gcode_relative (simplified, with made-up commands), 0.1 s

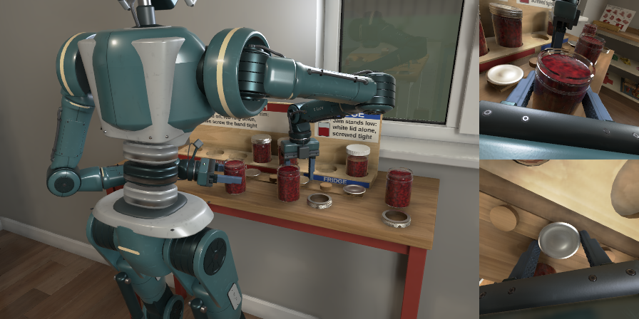R 418 -209 30, -1 0 -100, 61 -80 -1, 64. L 308 -46 54, 48 -86 -18, -88 -48 -1, 67. Base. Camera -656 -590 531, 82 45 -36, 47 -88 -5

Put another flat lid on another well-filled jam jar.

T1 G91 G1 X-2.4 Y8.2 Z12.8 A0.0 B-0.2 C1.5 S61.5
T2 G91 G1 X2.6 Y2.9 Z6.1 A0.1 B0.1 C-2.8 S57.4
